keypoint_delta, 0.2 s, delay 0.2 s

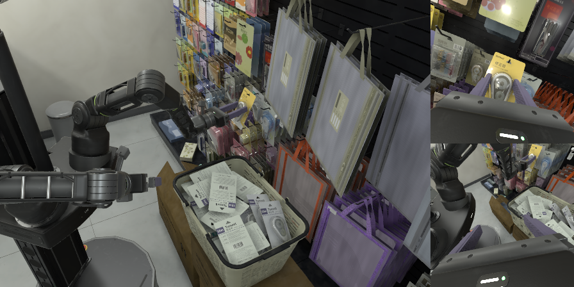R -220 695 721, 8 67 74, 100 -9 -3, 110. L 115 798 1309, 86 -10 51, 49 -14 -86, 57. Camera 1843, 0 61 79, 100 -1 0

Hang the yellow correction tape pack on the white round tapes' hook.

R500500500 L521530512489462501499461491
